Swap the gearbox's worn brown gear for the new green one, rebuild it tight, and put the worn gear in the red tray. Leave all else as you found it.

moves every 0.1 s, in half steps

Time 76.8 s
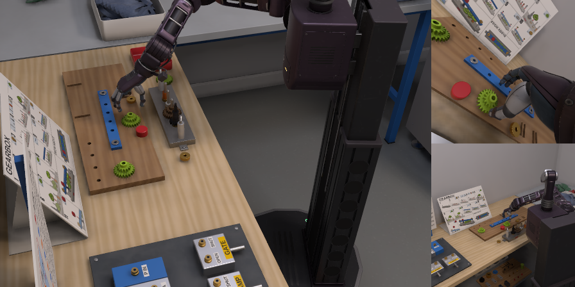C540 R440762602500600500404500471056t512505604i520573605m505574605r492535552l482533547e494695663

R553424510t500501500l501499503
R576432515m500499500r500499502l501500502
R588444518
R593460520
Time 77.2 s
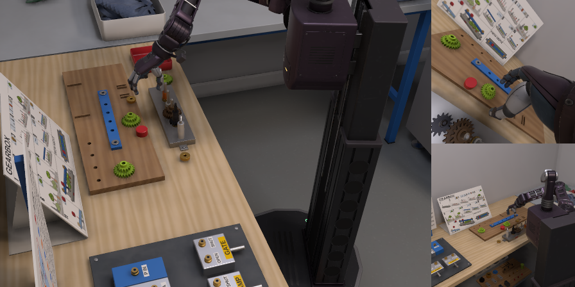C540 R455749605499600500404499470055t512505604i520573605m506573605r492534555l482533550e499687673

R601480521
R586518519e523506535
R559562512
R531584505
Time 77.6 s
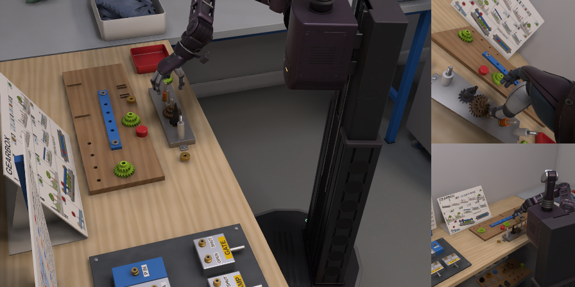C540 R470755609499600500404500471055t512505604i520573605m506573605r492533555l482533550e504688680

R513580500
R505556497
R504528498
hold
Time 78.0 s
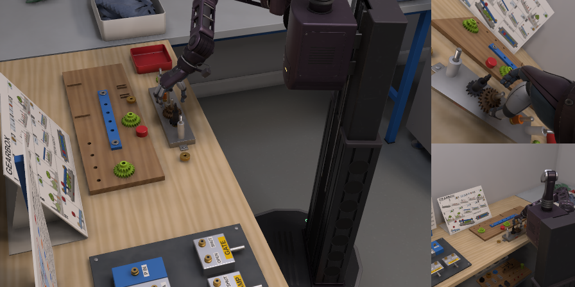C540 R471765609500600500404500470055t512505604i520573605m506573605r492533555l482533550e503696679

hold
hold
R501522497t500505500i499494500m500495500
R498540496
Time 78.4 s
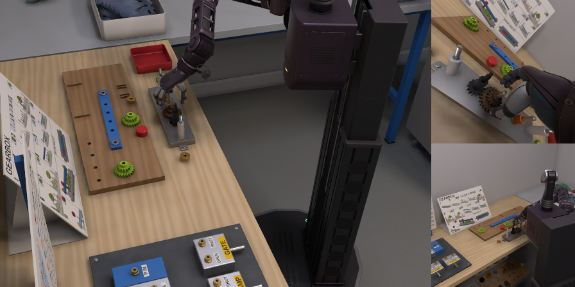C540 R471767609500600500404500470050t512507604i520570605m506571605r492533555l482533550e503697679

R501540497t500505500m500495500
R501522497t500505500i500495500m500495500
R502510499t500504500i500495500m500495500
R501502497t500504500m500495500
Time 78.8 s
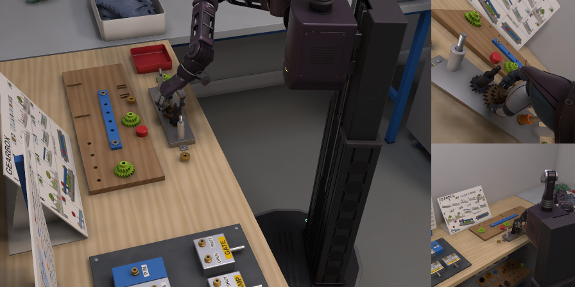C540 R471772609500600500404500470039t513512604i520564605m506565605r492533555l482533550e503701678

Rt501500500i500496500m500495500
Rt500499500i500496500m500495500
Ri500496500m500495500
Ri500495500m500495500
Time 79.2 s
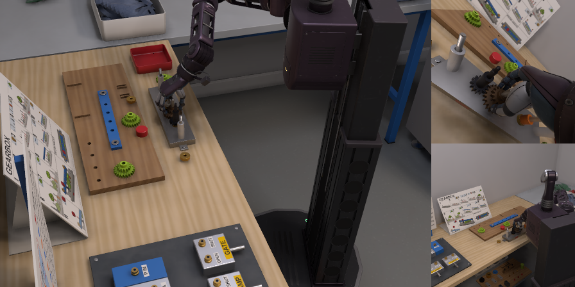C540 R471772609500600500404500470036t513512604i520560605m505561605r492533555l482533550e503701678

R502500499t500504500i500499500m500499500
R502500499t501511499i500497499m500496498r500501499l500500499
R502496499t501518497i499494498m500493497r500500497l500500498
R499490498t501518496i499492498m499491497
R499484498t501518496i499490498m499490497l501500498
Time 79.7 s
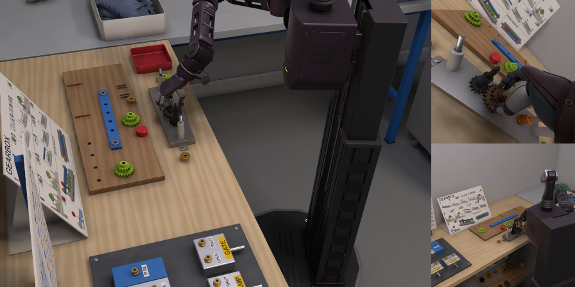C540 R470771609500600500404500470031t513515604i520559605m505560605r492534553l482533548e503701678

R501480497r500500498l501500498
R501472497m501489497r500500498
R501466497t500517497r500500498l500500498
R502456499
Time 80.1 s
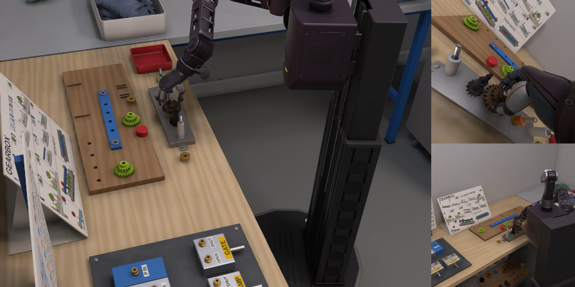C540 R470766609500600500404500471030t513516604i520557605m505560605r492533551l483533546e503698679

R502446499t500517496i499493498r500500498l500500498
R502440499e505456506
R501438497e505450506
R500426496r499501499l500501499
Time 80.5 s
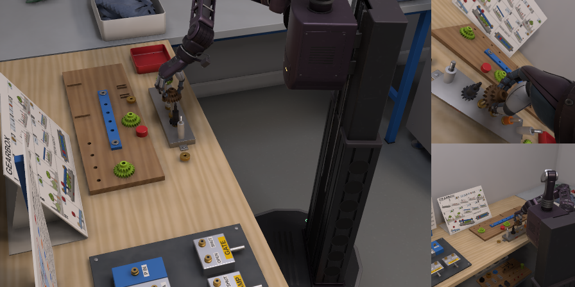C540 R470754609500600500404500470030t513515604i521557605m506559605r492533549l483533544e504689680

R498414490
R486412471
R471426447
R454466422t501518496i498494499r500501499l500501499
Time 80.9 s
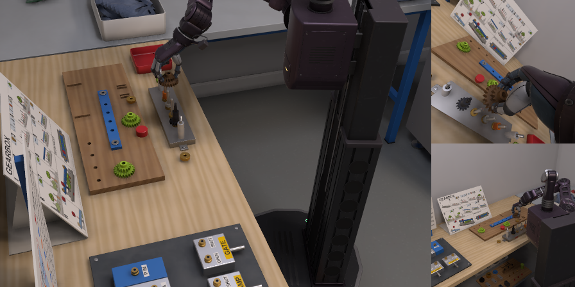C540 R467738604500600500404500470030t513515604i521557605m506559605r491534548l482534543e503679676

R446508408
R442536406
R444552409
R449566416
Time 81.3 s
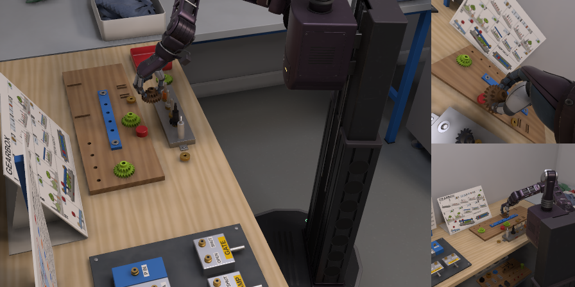C540 R456742586501600500404501470030t513515604i520557605m506560605r492535547l482535543e493682658

R455578424e474552417
R466592443e483560431
R479604461
R491602480
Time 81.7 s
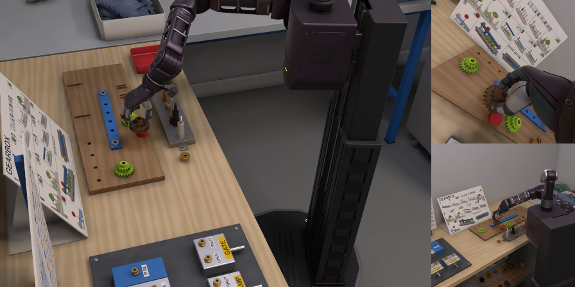C540 R448760574501600500404501470030t513515604i520557605m506560605r492535547l482535543e489694643

R497590493
R502560499
R503534501
R502514499
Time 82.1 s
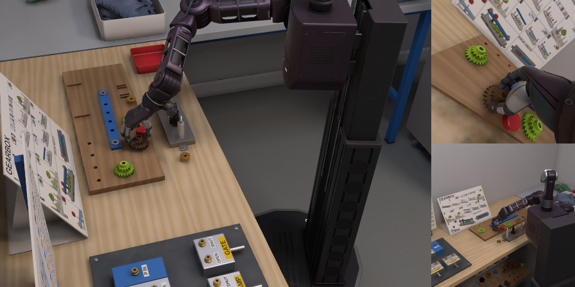C540 R448774573500600500404500470030t513515604i520557605m506560605r492535547l482535543e489703640

R502508499
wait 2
Rt501513498i499495499m499492498r500501500
R502500499t500505499i500498499m500497499
R502498499t500499500i500501500m500501500r500499500
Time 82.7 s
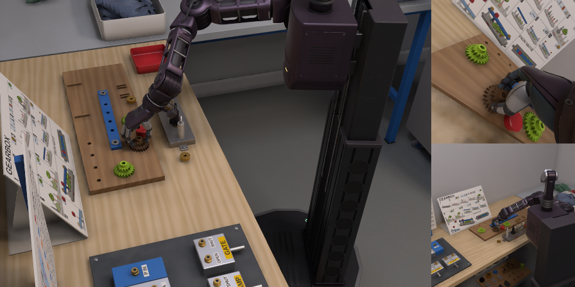C540 R448774573500600500404500470031t513515604i520557605m505560605r492536547l482535543e490704640

R502494499t500497500i500503500m501503500r500499500
R504472498t500495500i500505500m500505500
R504448498t500488500i500516500m500514500r500499503l500499501
R501428497t500492500i500514500m500512500l500499504
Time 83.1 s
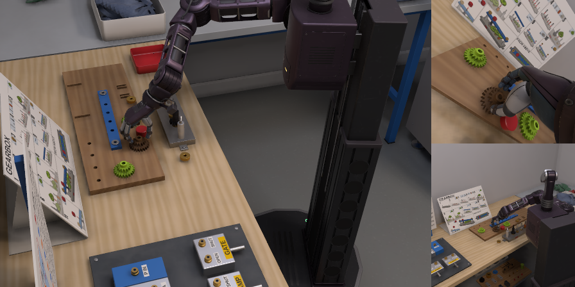C540 R448769573500600500404500470043t513509605i520564605m505566606r492534548l482534543e489700641

R500420491t500496500i500509500m500507500r500501505
R493424466r500500505
R484436439t500501500l501499504
R479466413
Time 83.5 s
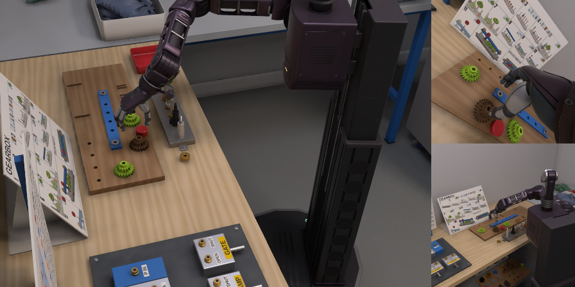C540 R446755567500600500404500470056t513505605i520573605m506573606r492534554l482533547e489692636

R475498401r500500501
R476530403r500500501l500500501
R479550417e522592406
R489562448e525602440
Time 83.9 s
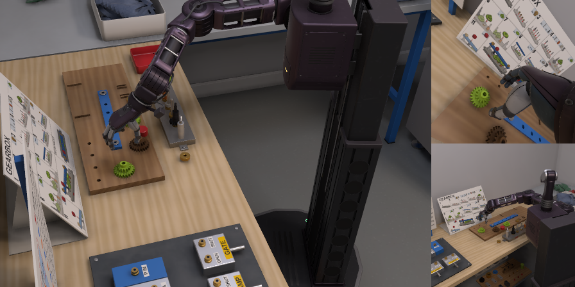C540 R441758548501600500405501470055t513505605i520573605m506573606r492534555l482533550e491700616

R495568480e523584469
R500542496e513544490
R503518501
hold
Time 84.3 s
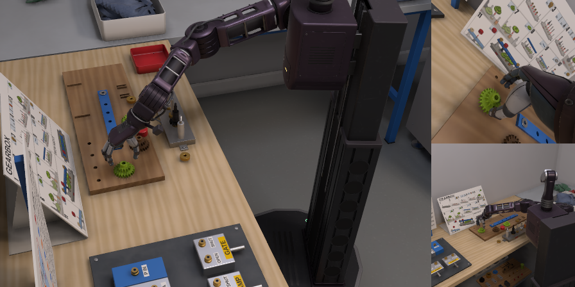C540 R440767545500600500404500470055t513505605i520573605m506573606r492534555l482533550e494711611

hold
hold
hold
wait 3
R503520501t500505500i500495500m500495500
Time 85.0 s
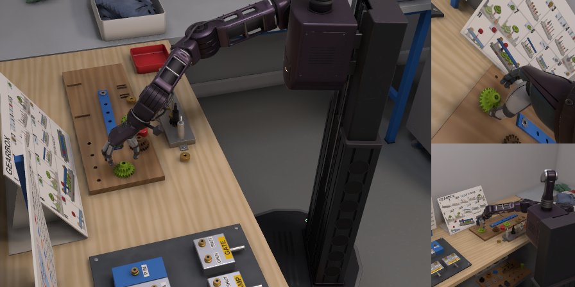C540 R440768545500600500404500470055t513505605i520573605m506573606r492534555l482533550e494712612

R503540501
R503540501i500495500m500495500
R502522499t500504500i500495500m500495500
R502508499t500504500i500495500m500495500
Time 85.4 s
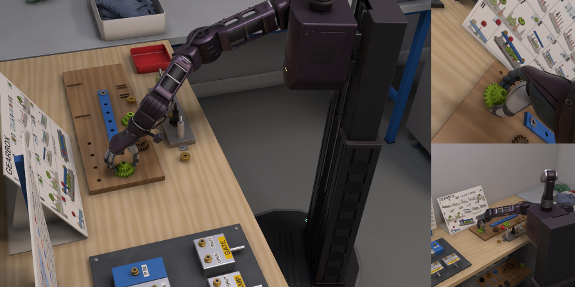C540 R440774546500600500404500470043t513511605i520566605m505566606r492534555l482533550e496715610

R502502499t500504500i500495500m500494500
Rt500504500i500495500m500494500
Rt500504500i500495500m500494500
Rt500504500i500495500m500501500
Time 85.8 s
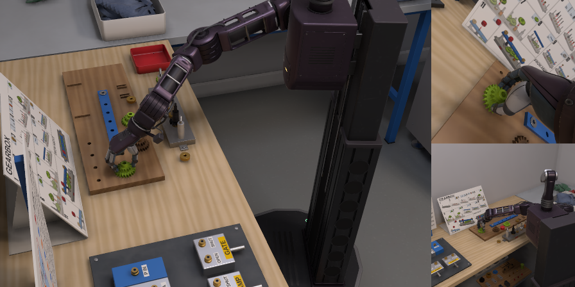C540 R440774546500600500404500470034t513514605i520561605m505561606r492534555l482533550e496715610

Rt500501500i500499500m500499500
Rt500508498i499497499m500496498r500500499
R500500500t501515497i499494498m500492497r500500497l500500498
R500496500t501513498i499494499m500493498l501500498
R500494500t501513498i499494499
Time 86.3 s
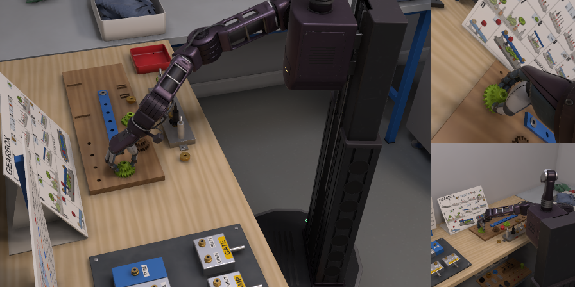C540 R440774546500600500404500470032t513516604i520561605m505560605r492534553l482533548e496715610

R500490500m500494499r500500498l501501498
R503488501i499493499r500500498l500500498
R510478511t501513498i499492499r500500498l500500498
R517468527i499492498r500500498l500500498
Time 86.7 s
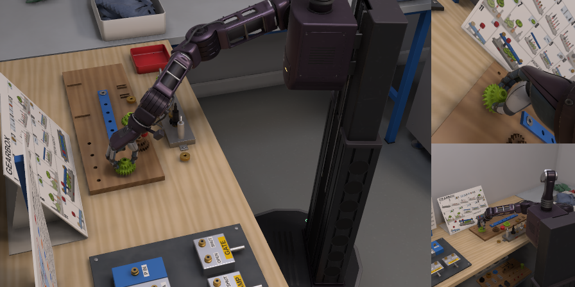C540 R441771547500600500404500470031t512516604i520561606m505559605r492534551l482533546e495714612

R526456554t501514497i499491498m500494498r500500498
R536448576t502516497i498490498m500493498r500500498l500501498
R544444590t502517496i498490498r500501498
R548444592
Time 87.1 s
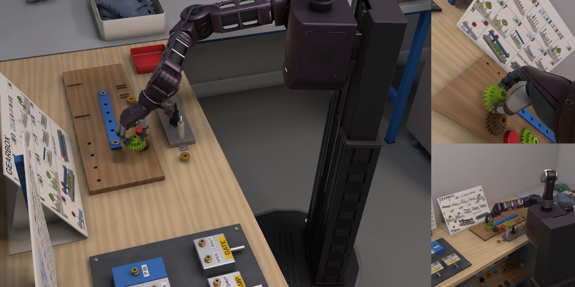C540 R448761562499600500404499470030t512516604i520560605m505558605r492534548l482534544e490708632

R548448592l500501499e498446609
R546450593t502517496r499501499e504430598
R547456595e514436595
R550458596e523450600
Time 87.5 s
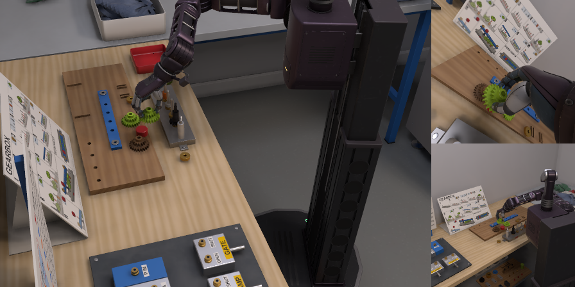C540 R457751582499600500404499471030t513517604i520561605m505558605r491535547l482535543e491697653

R550466596
R551474600501502497500e542454598
R549490599e548464592
R548510592
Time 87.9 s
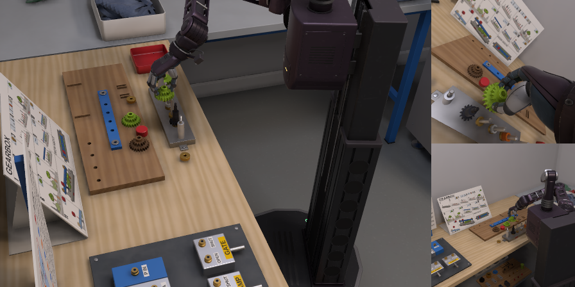C540 R467748602499600499404499471030t513517604i520561605m505558605r491535547l482535543e499689673

R535534565
R522548538
R509536514
hold
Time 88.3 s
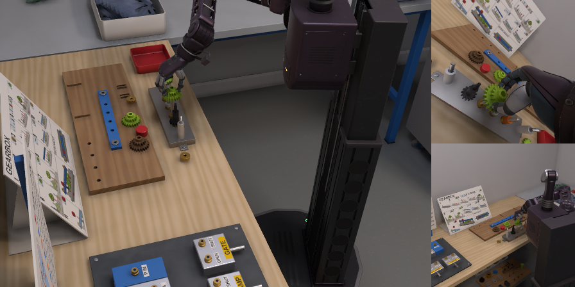C540 R470755610500600500404500471030t513517604i520561605m505558605r491535547l482535543e505693681

R502502499
R502500499
hold
R501502497500502500500
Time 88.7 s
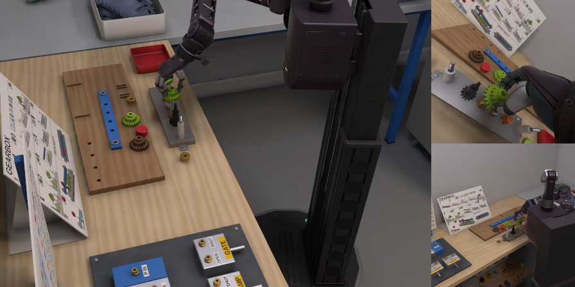C540 R470755610500600500404500471030t513517604i520561605m505558605r491535547l482535543e505694682

R501506497501506502500
R501510497501506502500
R501510497
R502514499
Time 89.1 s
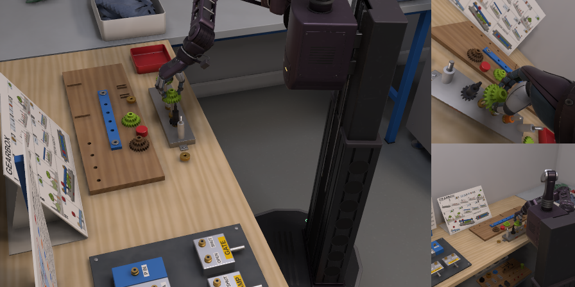C540 R470757610500600500403500474030t513517604i520561605m505558605r491535547l482535543e504695681

R502518499
R501524497
R501530497
R501536497
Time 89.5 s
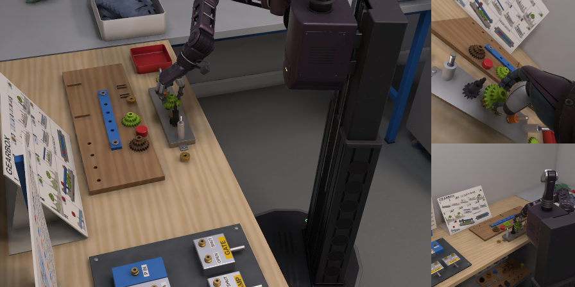C540 R470763610500600500403500474030t513517604i520561605m505558605r491535547l482535543e504698680

R504544498
R502542499
R501532497
R501520497
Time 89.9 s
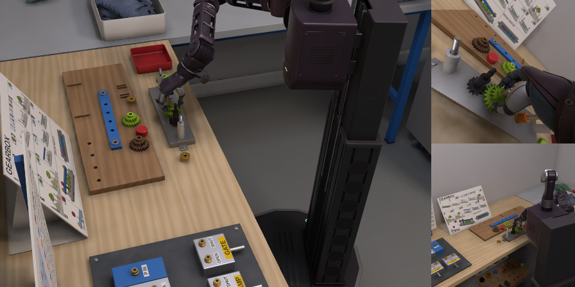C540 R470770610500600500403500474030t513517604i520561605m505558605r491535547l482535543e504704679

R502514499
R502508499
hold
hold
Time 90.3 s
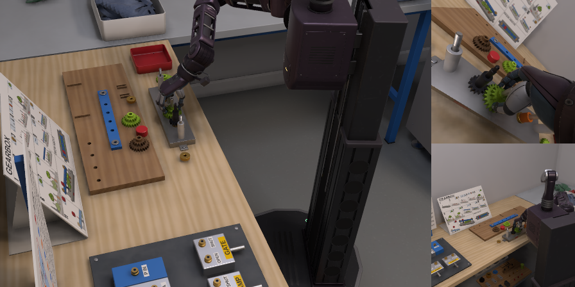C540 R470772610499600500403499474030t513517604i520561605m505558605r491535547l482535543e504705679

Rt501509499i499495499m500497499
R501498497t500500501i500499500m500499500
Rt500498500i500502500m500502500
R501492497t500496500i500504500m500504500
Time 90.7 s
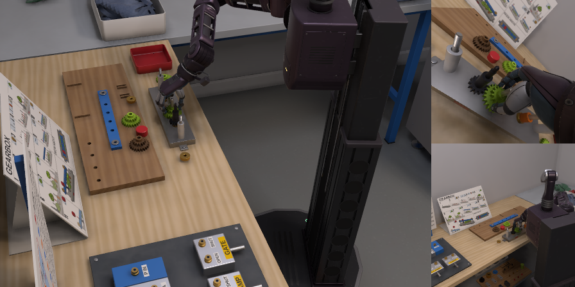C540 R470772610500600500403500474034t512514605i520562606m505559605r491535547l482535543e504705679

R502474499t500491499i500511500m500513500r500500501l500500501
R502452499t500489500i500512500m500515500l500499503
R501432497500492500500t500493500i500508500m500510500r500499505
R494424496500484500500t500498500r500499504l501499504e504440514
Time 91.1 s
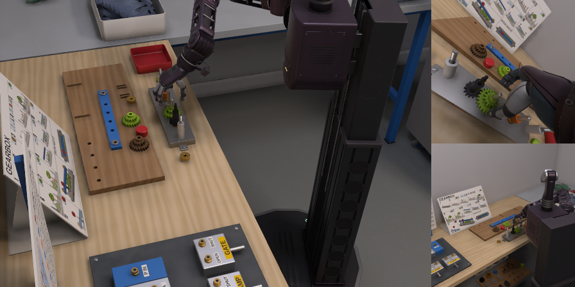C540 R470761610499600500404499471056t512504605i520573606m505573605r491534550l482534546e504700681

R473420490500480500500l500500503
R451428485500480500500r500500502
R425452478500480500500l500500501
R408480475500480500500r500500502l500500501
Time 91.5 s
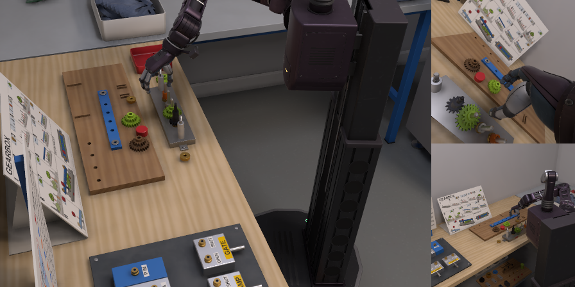C540 R459749607500600500409500458055t512505604i520574606m505573605r491534553l482534548e503689679

R404506474500480500500
R407524477500480500500r500500502
R427552481500480500500l501500501
R448574487501480502500
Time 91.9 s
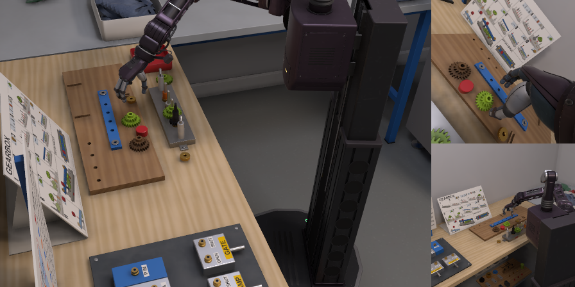C540 R441756602501600500417501445055t512505604i520574606m505573605r491534555l482534549e497691670

R474580492499480503500
R492568497499480503500l500499500
R502542499
Rl500499500
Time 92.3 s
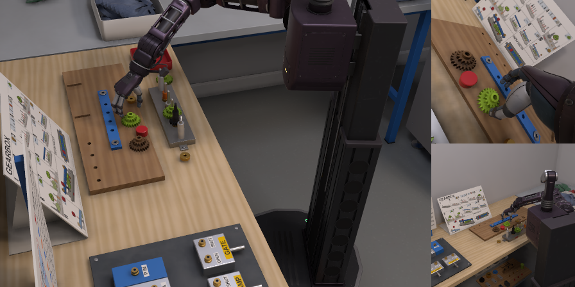C540 R439767602500600499423499436055t512505604i520574606m505573605r491534555l482533550e496699666

R504502498
hold
hold
R504524498502498499500t500505500i500496500m500495500
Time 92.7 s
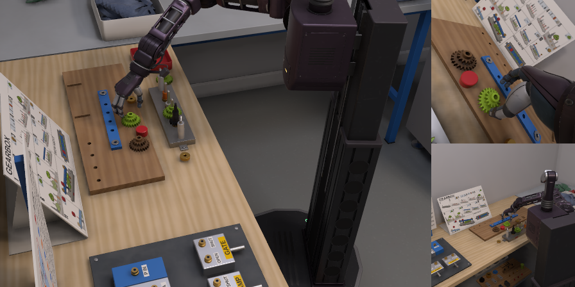C540 R439767602500600499423499436055t512505604i520573606m505573605r491534555l482533550e496699666

R504544498e496518486
R504542498t500505500m500495500
R502522499t500504500i500496500m500495500
R502508499t500504500i500496500m500495500
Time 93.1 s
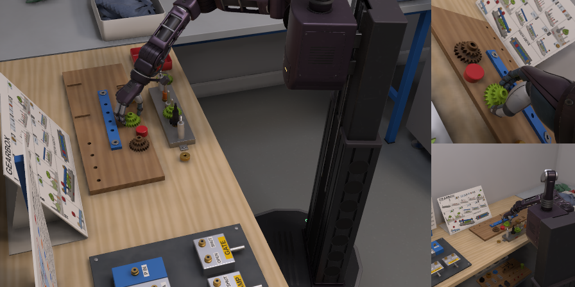C540 R439775602500600500424500436044t512511605i520568606m505567605r491534555l482533550e495702664

Rt500504500i500495500m500495500
Rt500504500i500495500m500495500
Rt500504500i500494500m500495500
Rt500504500i500494500m500501500
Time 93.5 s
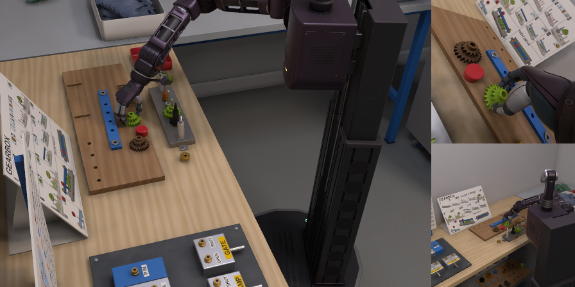C540 R439775602500600500423500436036t512514605i520563606m505562605r491534555l482533550e495702664

Rt500499500i500494500m500501500
Rt501505499i499497499m500498499
R501500497t501508499i499495499m500495499r500500499l500501499
Rt501509499r500500498l501501498
